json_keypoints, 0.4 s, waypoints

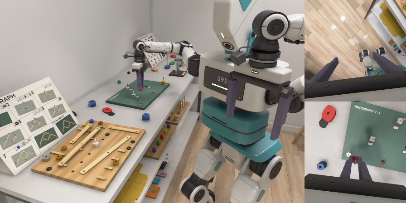R 181 -583 899, 0 0 -100, -82 -58 0, 21. L 349 268 1108, 0 0 -100, 0 -100 0, 128. Base. Camera 884 574 1442, -51 -75 -43, -82 57 -2
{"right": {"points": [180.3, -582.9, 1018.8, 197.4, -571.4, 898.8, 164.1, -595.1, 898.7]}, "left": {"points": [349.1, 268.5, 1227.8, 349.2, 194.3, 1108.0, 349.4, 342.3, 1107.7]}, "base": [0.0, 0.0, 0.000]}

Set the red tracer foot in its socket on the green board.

{"right": {"points": [58.9, -637.3, 996.8, 66.9, -632.3, 876.7, 49.9, -642.9, 876.8]}, "left": {"points": [349.0, 268.5, 1226.9, 349.1, 194.4, 1107.0, 349.3, 342.4, 1106.8]}}
